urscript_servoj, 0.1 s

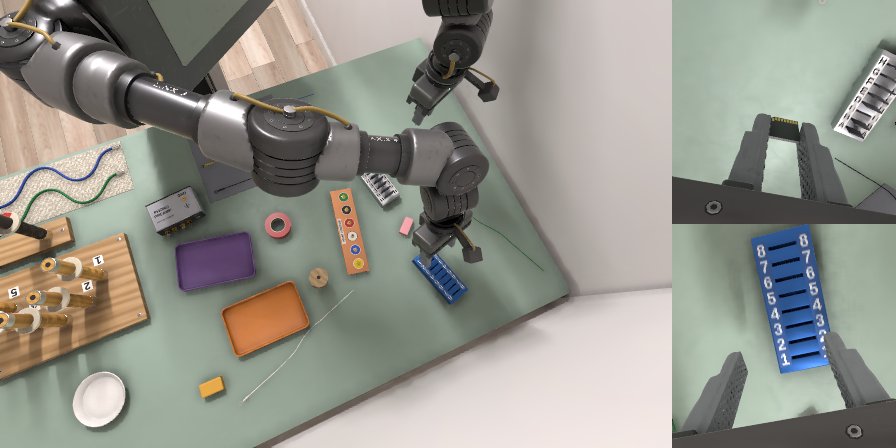R joints 95 -6 -115 39 -69 5 157, 731 -96 58, 32 -11 -94, -32 -95 0, 62. L joints 116 11 -115 91 -70 25 157, 551 111 151, 0 0 -100, -20 -98 0, 23. Torso joints 653. Base. Camera 601 -348 767, -11 25 -96, 84 54 4
servoj([1.6606, -0.1107, -2.0085, 0.6724, -1.2094, 0.0831, 2.7364]) # right
rq_move(112) # right
servoj([2.0165, 0.1941, -2.0045, 1.5872, -1.2244, 0.4316, 2.7450]) # left
rq_move(202) # left
set_torso([0.653])
set_base([0.000, 0.000, 0.0000])

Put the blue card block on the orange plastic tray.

servoj([1.6945, -0.0325, -1.9339, 0.8674, -1.2527, 0.0007, 2.8259]) # right
rq_move(83) # right
servoj([2.0137, 0.1933, -2.0070, 1.5829, -1.2231, 0.4311, 2.7415]) # left
rq_move(255) # left
